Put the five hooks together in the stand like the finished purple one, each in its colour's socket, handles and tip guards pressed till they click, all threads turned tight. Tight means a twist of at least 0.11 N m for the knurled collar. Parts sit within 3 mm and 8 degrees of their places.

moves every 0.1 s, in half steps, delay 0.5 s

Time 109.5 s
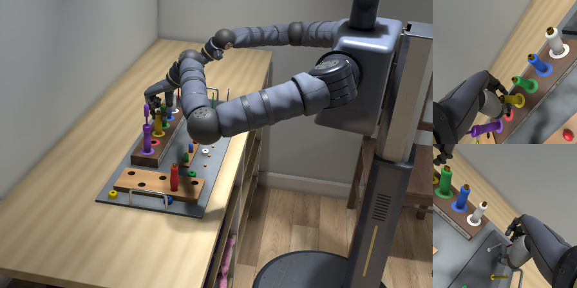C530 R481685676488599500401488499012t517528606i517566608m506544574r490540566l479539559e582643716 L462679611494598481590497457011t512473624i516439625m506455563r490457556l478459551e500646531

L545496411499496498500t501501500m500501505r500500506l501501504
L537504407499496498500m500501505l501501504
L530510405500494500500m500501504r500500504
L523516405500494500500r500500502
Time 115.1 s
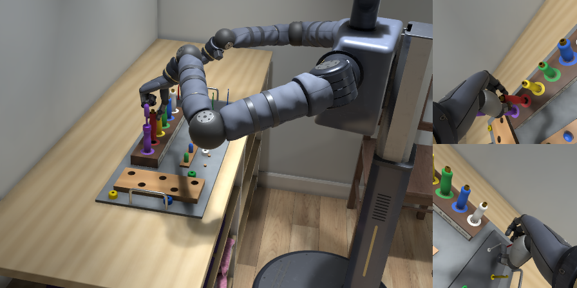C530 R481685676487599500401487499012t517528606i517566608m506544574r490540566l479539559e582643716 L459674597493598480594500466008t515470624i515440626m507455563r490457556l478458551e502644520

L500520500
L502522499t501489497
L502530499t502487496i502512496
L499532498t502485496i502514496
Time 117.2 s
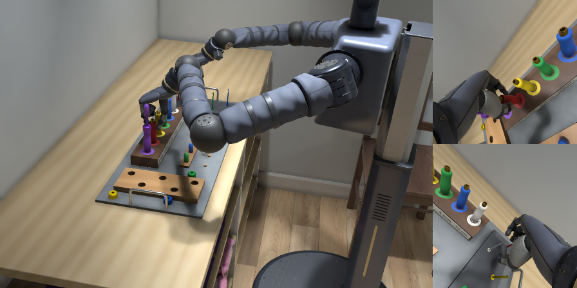C530 R481685676488599500401488499012t517528606i517566608m506544574r490540566l479539559e582643716 L459679597495598479596499470011t515473624i516438625m507455563r490457556l478458550e502646522

L535522408493498500500m499501506l501501505
L522536408493496500500r500500502l501500504
L513544409494496502500m500500502r500500502
L509546410496498501500r500500502
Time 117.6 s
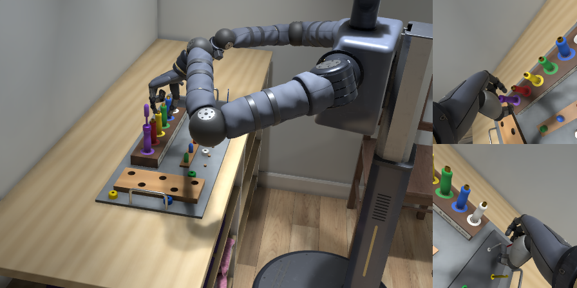C530 R481685676488599500401488499012t517528606i517566608m506544574r490540566l479539559e582643716 L470667589494597477596500472021t515478624i515429625m507455567r490458560l478460554e503641515

L505546410496498501500r500500502
L502548410494498502500
L500548411494498502500r500501501
L500546411496498501500
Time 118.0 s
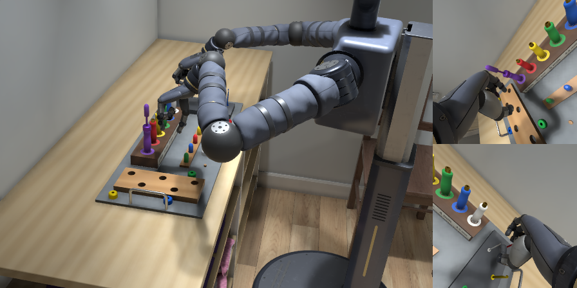C530 R481685676487599500401487499012t517528606i517566608m506544574r490540566l479539559e582643716 L476674569493596472597500474020t515478624i515429626m506457573r490459564l479461559e513640496

L500544414496498501500
L500538428
L503530449
L501518474
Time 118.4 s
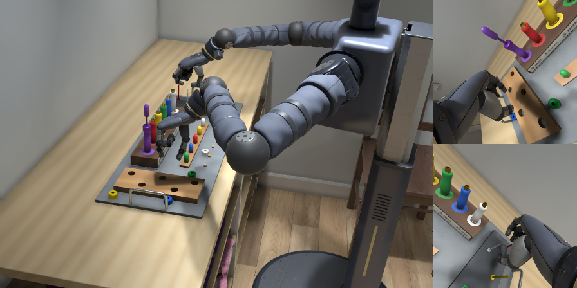C530 R481685676487599500401487499012t517528606i517566608m506544574r490540566l479539559e582643716 L476684549492595469597500476020t515478624i515429626m506457574r490459566l479461559e527635480

L500506493
hold
hold
hold
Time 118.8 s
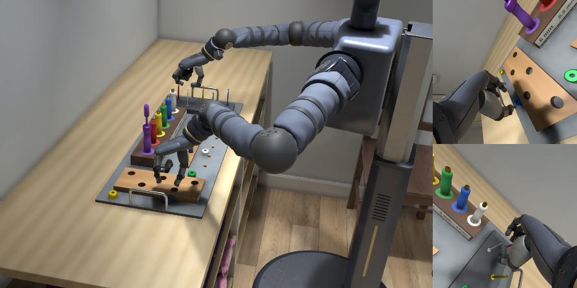C530 R481685676487599500401487499012t517528606i517566608m506544574r490540566l479539559e582643716 L476693533492594467597500476020t515478624i515429626m506457574r490460566l479461559e537627471

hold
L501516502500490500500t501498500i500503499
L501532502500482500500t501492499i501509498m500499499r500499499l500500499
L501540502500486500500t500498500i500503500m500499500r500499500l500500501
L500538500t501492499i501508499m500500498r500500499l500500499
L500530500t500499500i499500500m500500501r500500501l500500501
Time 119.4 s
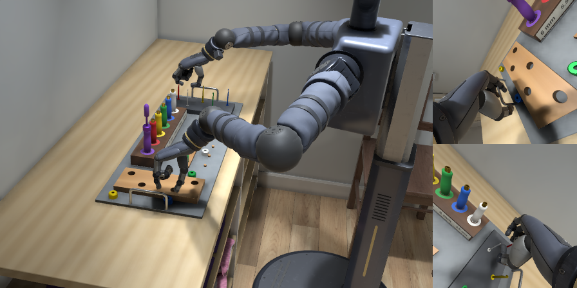C530 R481685676487599500401487499012t517528606i517566608m506544574r490540566l479539559e582643716 L476694532492594467597500476020t515478624i515429626m506457574r490460566l479461559e538627471

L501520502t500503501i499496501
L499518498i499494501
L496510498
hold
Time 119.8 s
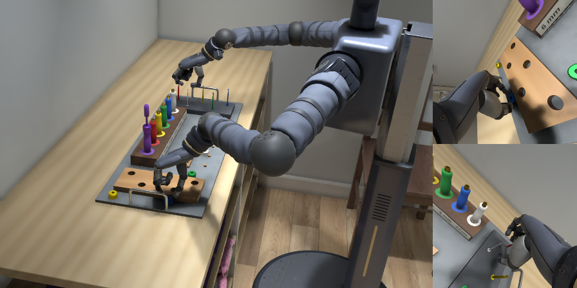C530 R481685676487599500401487499012t517528606i517566608m506544574r490540566l479539559e582643716 L476701532495594466599500486013t515473624i516434625m506456573r490459565l479461559e535632473

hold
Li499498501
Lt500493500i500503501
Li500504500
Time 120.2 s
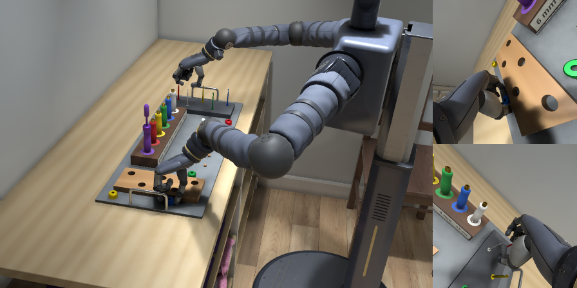C530 R481685676487599500401487499012t517528606i517566608m506544574r490540566l479539559e582643716 L476704532495594466599500485017t515476625i515433625m506456574r490459566l478461560e534633474

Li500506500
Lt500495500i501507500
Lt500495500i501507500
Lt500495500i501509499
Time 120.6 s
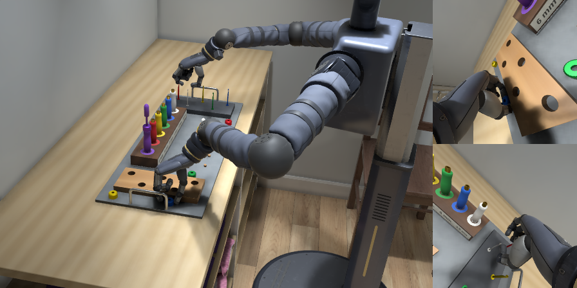C530 R481685676487599500401487499012t517528606i517566608m506544574r490540566l479539559e582643716 L476704532495594466599500485016t515475625i515432626m506456574r490459566l478461560e534633474

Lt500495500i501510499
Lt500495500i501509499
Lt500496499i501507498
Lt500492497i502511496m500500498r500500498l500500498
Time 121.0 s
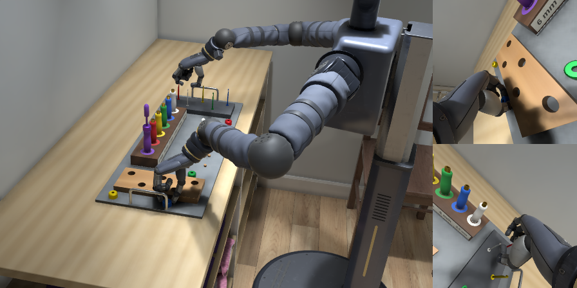C530 R481685676487599500401487499012t517528606i517566608m506544574r490540566l479539559e582643716 L476704532495594466599500485006t515467625i515435627m506456574r490459566l478461560e534633474

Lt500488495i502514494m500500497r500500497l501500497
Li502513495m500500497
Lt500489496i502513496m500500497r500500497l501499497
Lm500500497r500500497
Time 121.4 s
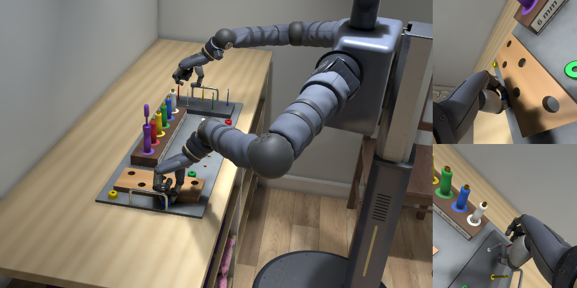C530 R481685676487599500401487499012t517528606i517566608m506544574r490540566l479539559e582643716 L476704532495594466599500485001t516464625i515440627m506456574r490459566l479461560e534633474

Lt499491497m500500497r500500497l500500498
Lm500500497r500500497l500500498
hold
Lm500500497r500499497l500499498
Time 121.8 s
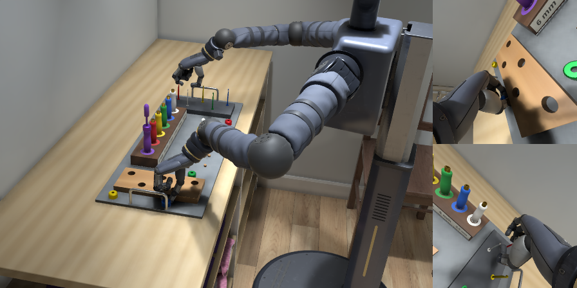C530 R481685676487599500401487499012t517528606i517566608m506544574r490540566l479539559e582643716 L476704533495594466599500485000t516461624i516443625m506456571r490460563l479460557e534633474

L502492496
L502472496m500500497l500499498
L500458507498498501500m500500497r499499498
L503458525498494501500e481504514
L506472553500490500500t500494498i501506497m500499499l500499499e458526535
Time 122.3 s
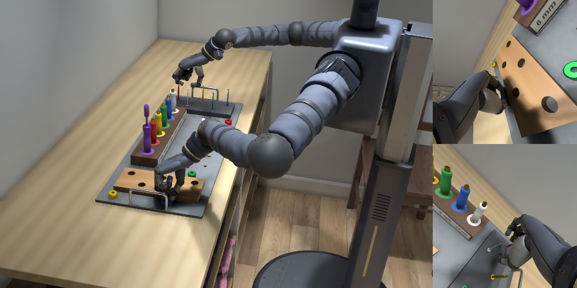C530 R481685676487599500401487499012t517528606i517566608m506544574r490540566l479539559e582643716 L476704533495594466599500485000t516461624i516443626m506456567r490459559l479460553e534633474

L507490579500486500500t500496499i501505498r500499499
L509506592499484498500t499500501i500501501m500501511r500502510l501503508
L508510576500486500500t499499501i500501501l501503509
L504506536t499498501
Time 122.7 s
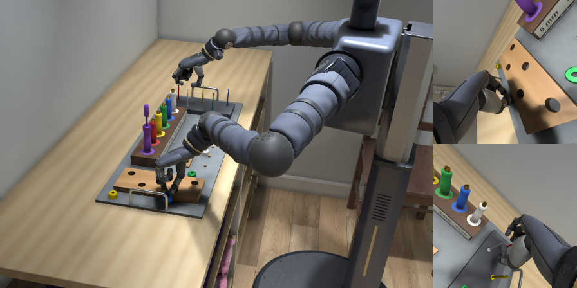C530 R481685676487599500401487499012t517528606i517566608m506544574r490540566l479539559e582643716 L477697535496594466599500487000t516459623i517448624m506456563r490458556l478459551e533632475

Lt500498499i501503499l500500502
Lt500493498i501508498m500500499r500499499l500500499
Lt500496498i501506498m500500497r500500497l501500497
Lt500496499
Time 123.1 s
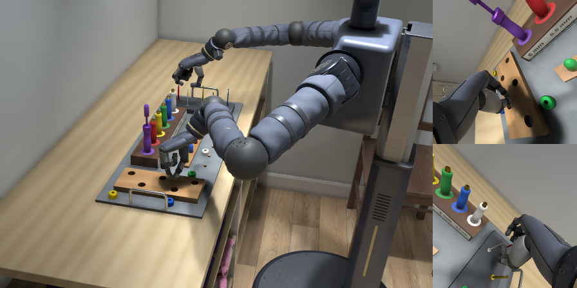C530 R481685676488599500401488499012t517528606i517566608m506544574r490540566l479539559e582643716 L479697552500594466600500498000t515460624i516447626m507457571r490460564l479461557e521645489

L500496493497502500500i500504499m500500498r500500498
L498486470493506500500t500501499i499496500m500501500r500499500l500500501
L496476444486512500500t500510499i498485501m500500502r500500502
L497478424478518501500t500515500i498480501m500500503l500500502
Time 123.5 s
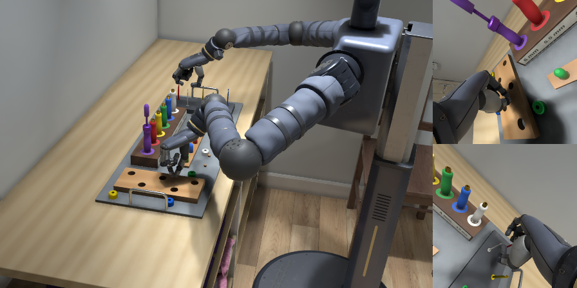C530 R481685676487599500401487499012t517528606i517566608m506544574r490540566l479539559e582643716 L479697553499594466600500499000t515459624i517448626m506457572r490460565l479461558e520645490

L496486419477518502500t500513500i499484499m500499503r500500502
L498500432482514503500l500500501
L498510452491508501500r500500501l500500501
L498508477496504501500
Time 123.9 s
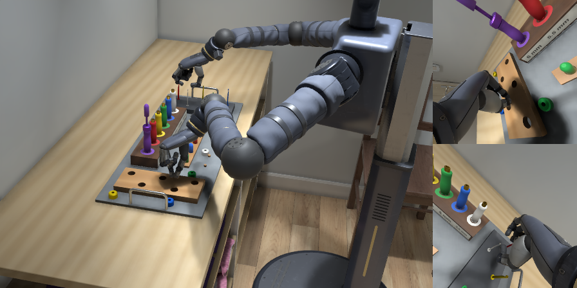C530 R481685676487599500401487499012t517528606i517566608m506544574r490540566l479539559e582643716 L478694546498592460600500494000t515463624i516447626m506457571r490460564l479461558e523642485

hold
hold
L501516502
L502532499
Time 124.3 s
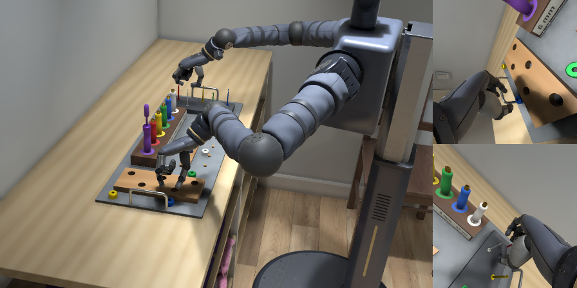C530 R481685676487599500401487499012t517528606i517566608m506544574r490540566l479539559e582643716 L478693531492586450599500483017t515476624i515431625m507456574r490460566l479461559e531634476

L502538499
L500536500
L498528501
L500520500
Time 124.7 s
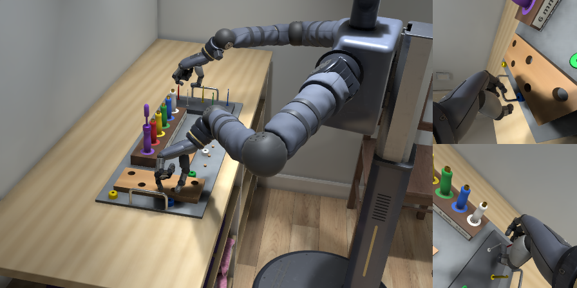C530 R481685676487599500401487499012t517528606i517566608m506544574r490540566l479539559e582643716 L477695531491585449598500483018t515476624i515431625m507456574r490460566l479461560e531634476

Lt500499500
hold
hold
Lt500496500i500503500
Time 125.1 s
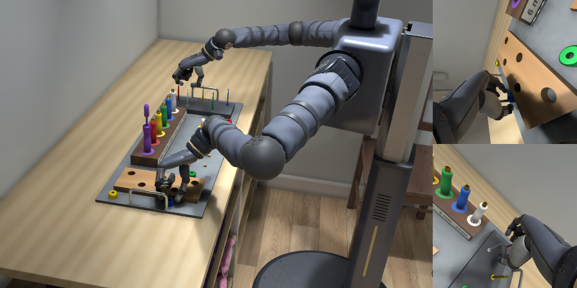C530 R481685676487599500401487499012t517528606i517566608m506544574r490540566l479539559e582643716 L477703531491585449599500483018t515476624i515431625m507456574r490460566l479461560e531637477

L500500500
Lt500496500i500503500
Lt500496500i500504500
hold
Lt500497500i500504500
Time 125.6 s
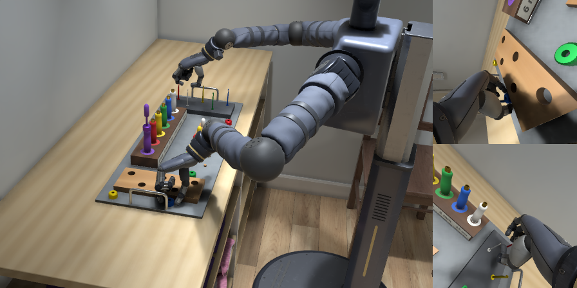C530 R481685676487599500401487499012t517528606i517566608m506544574r490540566l479539559e582643716 L477704531491585449598500483016t515475624i515431625m507456574r490460566l479461560e531637477

Lt500498499i500503499m500500499
Lt501493498i501507498m500500497r500499498l500499498
Lt501489497i501510497r500500497l501500497
Lm500500497r500500497l501500497
Lt501489497i502510497m500500497r500500497l501499497
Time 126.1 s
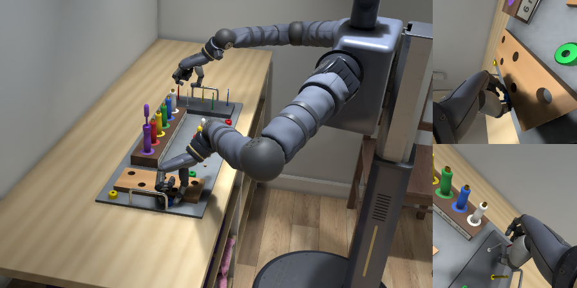C530 R481685676487599500401487499012t517528606i517566608m506544574r490540566l479539559e582643716 L477704531491585449598500483010t515471624i515435626m507456574r490460566l479461560e531637477

Lm500500497r500500497l501500498
Lm500500497r500500497l500500498
Lm500500497r500500497l500500498
hold
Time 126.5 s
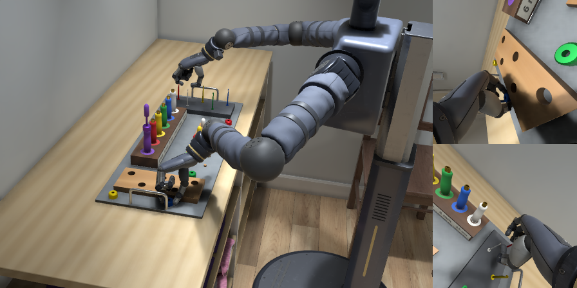C530 R481685676487599500401487499012t517528606i517566608m506544574r490540566l479539559e582643716 L477704530491586449598500483008t515469624i515436625m507456571r490460563l479461557e531637477

Lm500500497r500499497l500499498
L501494502
L501482502m500500497l500499498
L500468503
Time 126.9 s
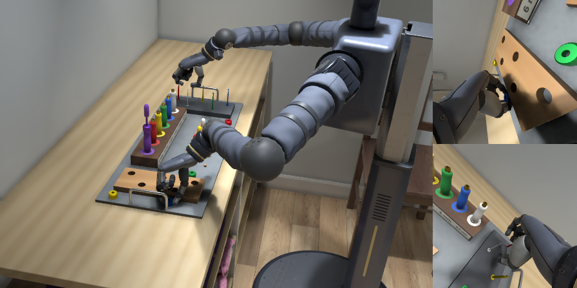C530 R481685676487599500401487499012t517528606i517566608m506544574r490540566l479539559e582643716 L477704530491585449598500483008t515469624i516436625m507456567r490460559l479460554e531637477

L501458504m500499498r500499499l500499499
L502452516500498500500
L504452534500494500500
L508468556500488500500r499499499e454528545
L510494579500480500500
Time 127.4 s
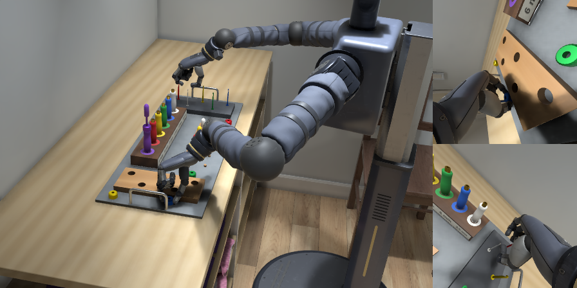C530 R481685676487599500401487499012t517528606i517566608m506544574r490540566l479539559e582643716 L477701531491586449598500483008t515469624i516436625m507456564r490459557l478459552e531636477

L509510585500478500500
L508514573499482498500
L509512560499486498500e457526570
L510516562500486500500e442478574
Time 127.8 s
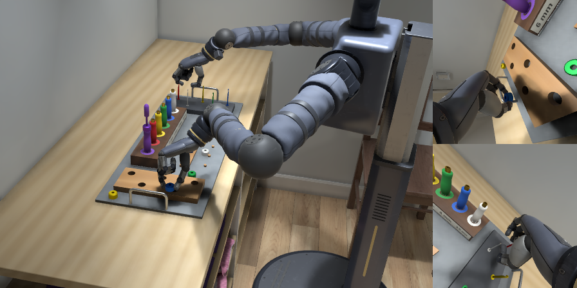C530 R481685676487599500401487499012t517528606i517566608m506544574r490540566l479539559e582643716 L478691536493586449599500486009t515469624i516436625m507455562r490458556l478458551e526638482

L509520575500484500500e429446593
L506524580500484500500e437450602
L500534562500490500500e461474580
L498538536e481490548
